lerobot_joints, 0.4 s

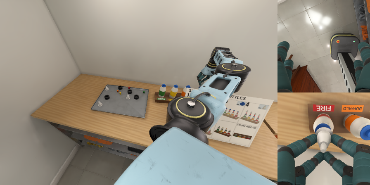R joints 81 113 -93 36 101 -87 -109, 31 -802 186, 0 0 -100, 85 52 0, 18, tips 19 -17 131, 19 18 130, -19 5 131, -19 -5 131. L joints 105 70 -94 103 -83 98 -57, 454 341 265, 0 0 -100, 0 -100 0, 112, tips 19 66 131, 19 -66 131, -19 -66 131, -19 66 131. Torso joints 781. Base. Head -54 44. Camera 99 -68 625, 42 -58 -70, -81 -58 0
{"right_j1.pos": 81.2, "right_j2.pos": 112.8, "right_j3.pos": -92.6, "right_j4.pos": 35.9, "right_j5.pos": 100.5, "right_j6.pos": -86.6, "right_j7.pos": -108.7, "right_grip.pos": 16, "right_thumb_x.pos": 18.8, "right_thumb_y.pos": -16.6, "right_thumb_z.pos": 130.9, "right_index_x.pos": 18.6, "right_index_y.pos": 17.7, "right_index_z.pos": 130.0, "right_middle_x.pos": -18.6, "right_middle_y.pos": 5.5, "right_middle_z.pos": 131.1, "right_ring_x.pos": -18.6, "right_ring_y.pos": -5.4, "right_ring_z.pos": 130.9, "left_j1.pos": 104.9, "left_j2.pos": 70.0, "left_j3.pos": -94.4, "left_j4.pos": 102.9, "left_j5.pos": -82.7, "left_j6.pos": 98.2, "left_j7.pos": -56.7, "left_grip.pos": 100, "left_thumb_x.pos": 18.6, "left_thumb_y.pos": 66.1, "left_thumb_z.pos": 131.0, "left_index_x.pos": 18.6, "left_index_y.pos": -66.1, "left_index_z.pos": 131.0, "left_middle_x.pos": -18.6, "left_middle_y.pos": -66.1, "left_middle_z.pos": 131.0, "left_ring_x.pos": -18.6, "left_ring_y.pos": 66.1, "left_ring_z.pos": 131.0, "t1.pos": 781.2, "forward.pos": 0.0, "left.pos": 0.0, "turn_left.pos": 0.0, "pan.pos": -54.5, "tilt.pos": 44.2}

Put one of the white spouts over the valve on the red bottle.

{"right_j1.pos": 81.9, "right_j2.pos": 113.3, "right_j3.pos": -93.6, "right_j4.pos": 36.7, "right_j5.pos": 100.7, "right_j6.pos": -86.0, "right_j7.pos": -108.6, "right_grip.pos": 3, "right_thumb_x.pos": 18.8, "right_thumb_y.pos": -8.0, "right_thumb_z.pos": 128.2, "right_index_x.pos": 18.6, "right_index_y.pos": 4.1, "right_index_z.pos": 124.8, "right_middle_x.pos": -18.6, "right_middle_y.pos": -10.4, "right_middle_z.pos": 123.2, "right_ring_x.pos": -18.6, "right_ring_y.pos": 10.4, "right_ring_z.pos": 123.1, "left_j1.pos": 104.9, "left_j2.pos": 70.0, "left_j3.pos": -94.4, "left_j4.pos": 102.9, "left_j5.pos": -82.7, "left_j6.pos": 98.2, "left_j7.pos": -56.7, "left_grip.pos": 100, "left_thumb_x.pos": 18.6, "left_thumb_y.pos": 66.1, "left_thumb_z.pos": 131.0, "left_index_x.pos": 18.6, "left_index_y.pos": -66.1, "left_index_z.pos": 131.0, "left_middle_x.pos": -18.6, "left_middle_y.pos": -66.1, "left_middle_z.pos": 131.0, "left_ring_x.pos": -18.6, "left_ring_y.pos": 66.1, "left_ring_z.pos": 131.0, "t1.pos": 781.2, "forward.pos": 0.1, "left.pos": 0.0, "turn_left.pos": 0.0, "pan.pos": -54.3, "tilt.pos": 44.3}
